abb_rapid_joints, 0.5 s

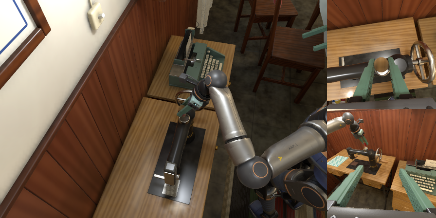R joints 57 28 -26 142 -108 78 33, 334 12 423, 36 87 -33, 89 -43 -15, 80. L joints 106 94 -90 110 -109 89 55, 398 538 276, 35 30 -89, 66 -75 0, 28. Torso joints 336. Camera -72 846 1061, 53 -26 -81, -48 -87 -4
T_ROB_R: MoveAbsJ [56.8,27.7,-26.3,141.9,-108.3,77.5,33.1], vmax, fine, tool0;
T_ROB_R: g_MoveTo 80.0;
T_ROB_L: MoveAbsJ [106.0,94.2,-90.2,110.1,-108.6,89.4,54.8], vmax, fine, tool0;
T_ROB_L: g_MoveTo 28.4;
Set_torso [335.7];

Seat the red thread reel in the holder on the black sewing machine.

T_ROB_L: MoveAbsJ [104.3,96.0,-91.3,112.8,-109.4,87.4,56.5], vmax, fine, tool0;
T_ROB_L: g_MoveTo 0.0;
